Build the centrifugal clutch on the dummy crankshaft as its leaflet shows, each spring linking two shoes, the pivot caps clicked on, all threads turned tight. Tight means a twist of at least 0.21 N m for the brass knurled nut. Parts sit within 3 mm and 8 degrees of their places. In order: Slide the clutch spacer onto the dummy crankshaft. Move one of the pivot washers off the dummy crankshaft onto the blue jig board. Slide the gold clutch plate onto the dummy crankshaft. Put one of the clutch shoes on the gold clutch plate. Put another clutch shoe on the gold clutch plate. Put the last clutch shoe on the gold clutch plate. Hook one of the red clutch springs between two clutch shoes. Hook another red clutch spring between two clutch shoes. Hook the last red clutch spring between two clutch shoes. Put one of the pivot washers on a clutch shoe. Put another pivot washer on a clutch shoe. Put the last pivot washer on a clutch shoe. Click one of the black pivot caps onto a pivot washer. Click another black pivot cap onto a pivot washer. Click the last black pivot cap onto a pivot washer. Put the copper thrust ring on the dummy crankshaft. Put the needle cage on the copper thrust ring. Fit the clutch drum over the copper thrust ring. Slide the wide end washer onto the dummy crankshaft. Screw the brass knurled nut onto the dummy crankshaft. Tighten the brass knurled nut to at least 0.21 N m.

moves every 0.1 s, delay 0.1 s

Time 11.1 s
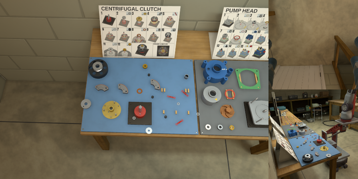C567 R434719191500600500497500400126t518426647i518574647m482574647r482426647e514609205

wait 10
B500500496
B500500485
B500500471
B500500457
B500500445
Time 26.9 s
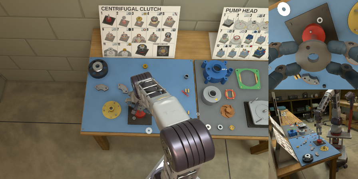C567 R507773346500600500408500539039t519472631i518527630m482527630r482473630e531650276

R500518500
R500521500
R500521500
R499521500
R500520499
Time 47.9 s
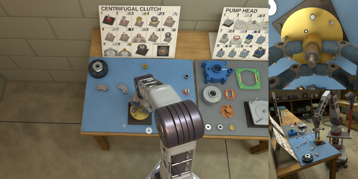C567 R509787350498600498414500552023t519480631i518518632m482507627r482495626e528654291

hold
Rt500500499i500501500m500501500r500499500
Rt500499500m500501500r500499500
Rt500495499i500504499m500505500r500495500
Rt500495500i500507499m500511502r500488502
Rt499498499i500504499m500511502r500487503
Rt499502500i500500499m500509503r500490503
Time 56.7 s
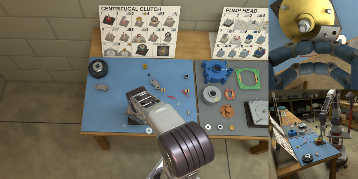C567 R504780334502600501589499454000t518493630i518508630m482505629r482495629e530650274

R500505500
R500505500
R501504500
R500505500
R500505500
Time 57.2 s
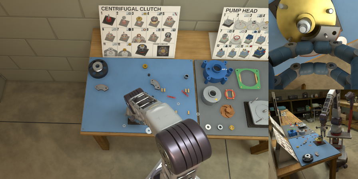C567 R504783334503600502589498454000t518493630i518508630m482505629r482495629e529650276

R500505500
R500504500
R500505500
R500505500
R500505500
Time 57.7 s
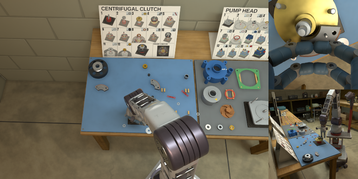C567 R504786334503600502589498454000t518493630i518508630m482505629r482495629e528651279

R500504500t500507496i500488493m500489493r500511493
Rt500500501i500499500m500499500r500501500
Rt500499500i500501500m500500501r500500501
Rm500501500r500500499
Rt500499499r500500499
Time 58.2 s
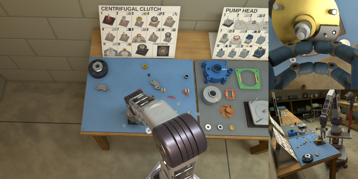C567 R504787334503600502589498454001t518492630i518509630m482507630r482493631e527651279

Rt500498500i500501500m500501499r500499499
Rt500494500i500505499m500504499r500496499
Rt500492501i500506500m500506500r500494500
Rt500492502m500505501
Rt500494502i500501501r500496501
Rm500502501
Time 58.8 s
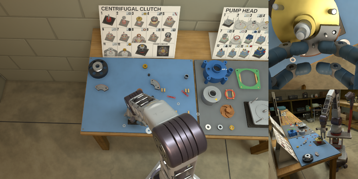C567 R504787334503600502589498454015t518485630i518515630m482512630r482488630e527651279

hold
Ri500499500
Rt500500501
Rt500501501m500499500r500501500
R500496500t500504499i500496498m500496498r500504498
R500488500t500506498i500493497m500493497r500507497
R501478501499494500500t500502500i500501500m500501500r500499500
R502468503499484500500m500504502r500496502
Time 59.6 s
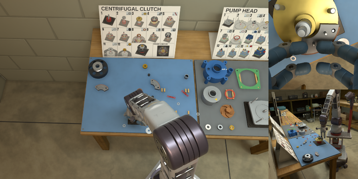C567 R504784334504600502589498455006t518488629i518510629m482509629r482491628e529650275

R505467509500476501500i500504502
R510473517500471501500m500502501r500498501
R515483525499469500500
R518493530499468500500
R518502531499467500500
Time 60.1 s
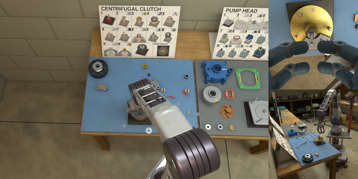C567 R509770342501600502600499502012t518486630i518514631m482514631r482486630e533649272

R518507531500467500500
R518510530500467500500
R518512529500467500500
R518514529500468500500
R517515529500468500500
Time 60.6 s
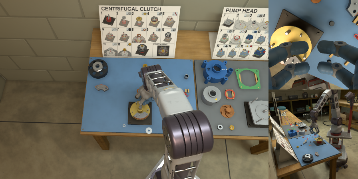C567 R519775359500600501580500560012t518486630i518514631m482514631r482486630e533653288

R517515529500467500500
R517515529500467500500
R517516528500467499500
R516518528500468499500
R516519527500469500500
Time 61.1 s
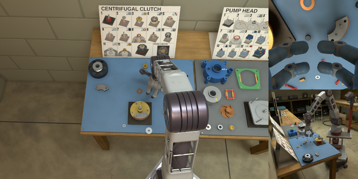C567 R528783374499600500532500595012t518486630i518514631m482514631r482486630e535660305

R516520526500472500500
R513519520500479499500
R507518512500488499500
R502513505501495500500
hold
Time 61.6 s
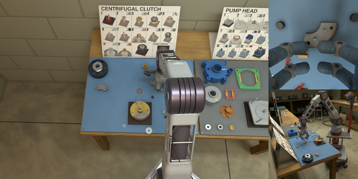C567 R534793385500600499494501600012t518486630i518514631m482514631r482486630e537666317

R500501500
R500500500
hold
R500503500
R500509500
R500512500
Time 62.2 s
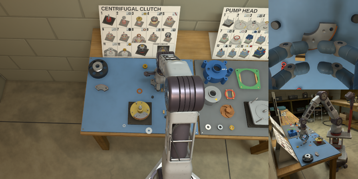C567 R534796385500600500494500600012t518486630i518514631m482514631r482486630e537667318

R500512500
R500510500
R500507500
R500504500
hold
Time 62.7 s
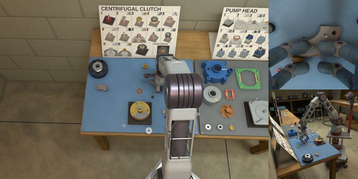C567 R534800385499600500494500600011t518487630i518513630m482514631r482486630e537669320

hold
Rt500501501i500499501m500498500r500502500
Rt500505501i500496501m500495500r500505500
hold
Ri500496500m500495500r500505500
Rt500498500i500496500m500495500r500505500
Ri500496500m500495500r500505500
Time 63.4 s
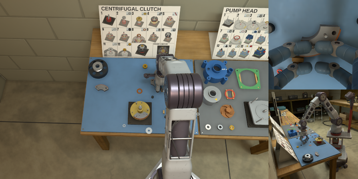C567 R534800385499600500494500600002t518491630i518509630m482508631r482492631e537669320

Rt500502499i500496498m500496497r500504497
Rt500509496i500489493m500488491r500512491
Rt500514491i500482486m500481484r500519484
Rt500513491i500480485m500480484r500520484
Rt500514491i500479485m500479485r500520485
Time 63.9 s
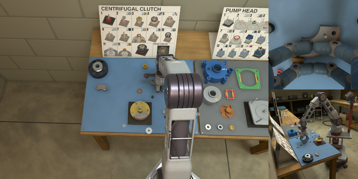C567 R534800385499600500494500600000t518492629i518507629m482505629r482495629e537669320

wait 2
R499495498
R498488495
R494481485
R489477475
R486475467500501500500
R484474463
